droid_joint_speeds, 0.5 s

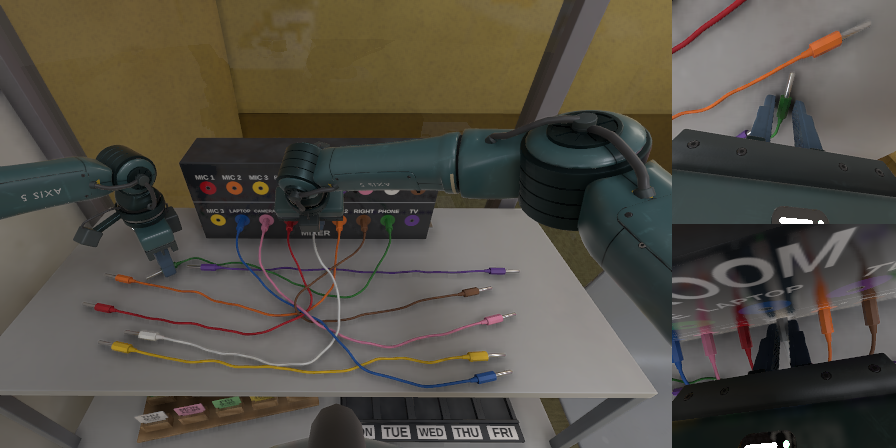R joints 93 0 -109 68 -110 64 -103, 595 44 862, 48 -1 -88, 0 -100 1, 13. L joints 89 48 -106 81 -91 75 -18, 526 323 819, 0 7 -100, 78 62 5, 23. Torso joints 346. Base. Head 0 41. Camera 114 0 1282, 75 0 -66, 0 -100 0

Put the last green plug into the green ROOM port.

[0.00, 0.00, 0.00, -0.01, 0.00, 0.00, -0.01, 1.00, -0.02, -0.01, 0.00, -0.02, -0.01, -0.02, 0.00, 0.79, 0.000, 0.000, 0.000, 0.000, 0.00, 0.00]
